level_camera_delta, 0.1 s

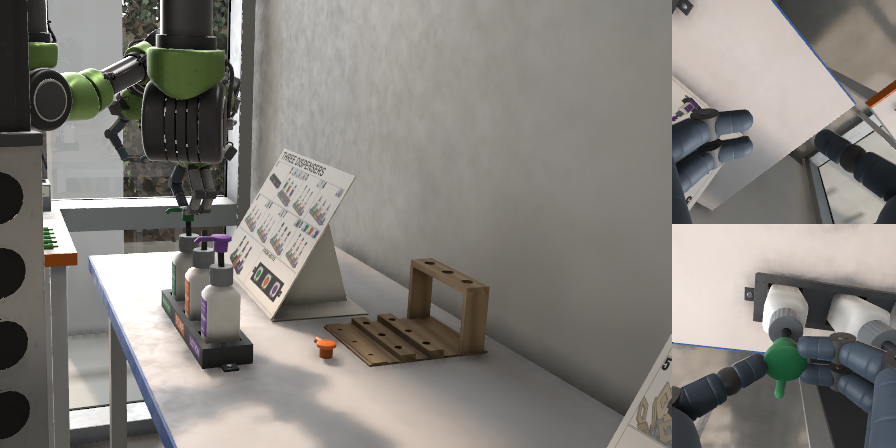R -252 280 1375, -3 100 -4, 60 -1 -80, 21, tips 0 -20 128, 12 18 129, -12 18 129. L -406 222 1617, 0 100 0, -90 0 43, 45, tips 0 32 130, 12 -31 131, -12 -31 131. Base. Camera 464, 1 20 98, 100 -5 0

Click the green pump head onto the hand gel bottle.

R500511498500500500485t500514494i500488495m500488495 L500500500500500500499t500500500i500500499m500500499 B500500500
